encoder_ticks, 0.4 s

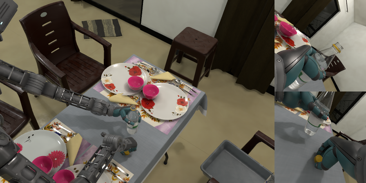R joints 33 45 -53 90 32 -50 36, 585 -254 756, 0 0 -100, 99 14 0, 27, tips 15 23 125, 24 64 126, 6 65 126, -10 40 66. L joints 41 -7 -51 38 10 12 104, 681 -166 855, 21 -97 -11, -98 -21 1, 31, tips 16 -22 123, 21 -69 124, 4 -67 125, -12 -75 121. Torso joints 347. Base. Camera 178 -882 2026, 38 56 -73, 87 -49 8
2419,2563,1443,3077,2414,1484,2459,27,15,23,125,24,64,126,6,65,126,-10,40,66,2515,1973,1463,2484,2165,2184,3234,31,16,-22,123,21,-69,124,4,-67,125,-12,-75,121,347,0,0,2048

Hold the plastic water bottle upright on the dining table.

2418,2563,1443,3077,2414,1484,2459,10,16,40,120,23,57,123,6,60,123,-10,40,62,2516,1970,1462,2475,2165,2190,3234,15,17,-48,116,20,-53,120,4,-57,121,-12,-71,120,347,0,0,2048
